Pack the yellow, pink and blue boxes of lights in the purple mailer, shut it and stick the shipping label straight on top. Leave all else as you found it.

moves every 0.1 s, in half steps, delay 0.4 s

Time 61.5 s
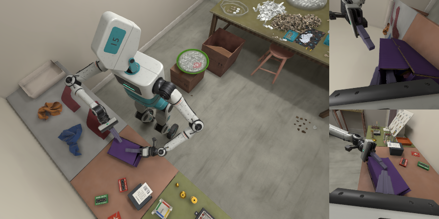C564 R399782323547562436419500441000e317730420 L407795312401513509516592535011e532765348

hold
L502500500498500500513
hold
L500500500
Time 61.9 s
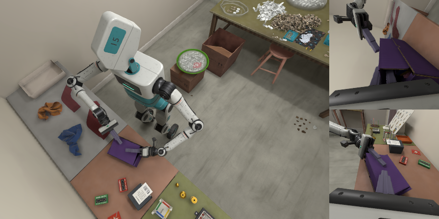C564 R398787322547561436419500441000e318733421 L407795312401513509516592535011e532766348

hold
hold
hold
L504498499
R500506502 L526496497e511502518
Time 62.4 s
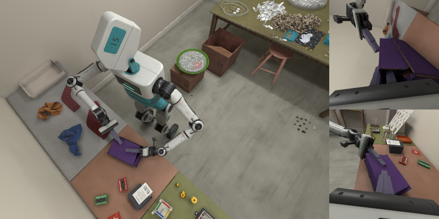C564 R399787322546561436419500441000e318733421 L407795312401513509515593534021e533766348

R503510504 L552492497e522502535
L572490495500500502500e528502546
L580488492e527504552
L582488492e520510555
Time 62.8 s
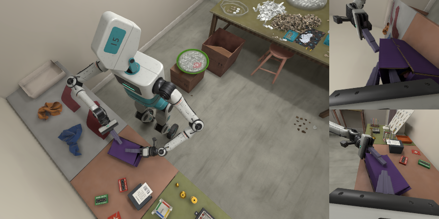C564 R399787322546561436419500441000e318733421 L408795312401513509515593534024e533765348

R498508502 L582488494e513512553
R501514504 L572490494e504514546
R501524508 L556494494e496516535
R504530510 L532498496e495512519
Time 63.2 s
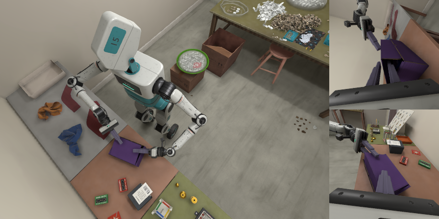C564 R399788323547561436419500441000e318734421 L424792311401513509515593534024e539766358

R506534511 Le497506505
R508536511
R510532510
R508528509
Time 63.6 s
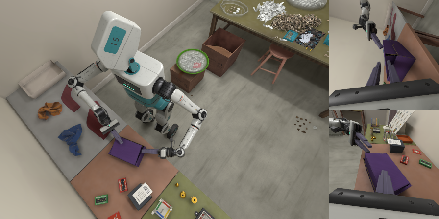C564 R400791324547561436419500441000e318737422 L439790310401513509515593534024e540769369

R507524507
R507518503
R504514501
R500508502
